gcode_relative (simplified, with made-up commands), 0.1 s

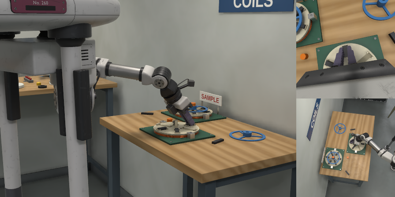R 762 -59 40, 53 -22 -82, -36 -93 1, 13. Base. Camera -518 -915 441, 75 63 -20, 64 -77 0

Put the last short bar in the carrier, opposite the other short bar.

G91 G1 X0.0 Y0.0 Z0.0 A0.0 B0.0 C0.0 S27.6
